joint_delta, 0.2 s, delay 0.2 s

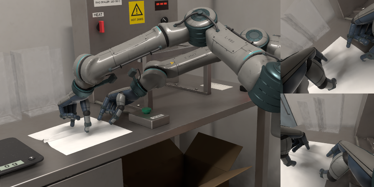R joints 103 -22 58 47 90 29 -97, 600 340 21, -6 65 -75, 100 8 -2, 25, tips 15 17 122, 15 78 123, 7 36 87, -9 32 79, -18 32 71. L joints 119 -12 -60 89 -102 66 85, 595 446 26, -2 1 -100, -100 -8 2, 38, tips 15 -9 122, 16 -87 123, 6 -36 87, -8 -32 78, -18 -32 70. Torso joints 618. Camera -404 1007 427, 75 -61 -26, -64 -77 -4

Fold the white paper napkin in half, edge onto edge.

R499496495497496501505501t500500500i500500500m499500500r500500499l500500500 L499499502501502499499501t500500500i500500500m500500500r500500499l500500501
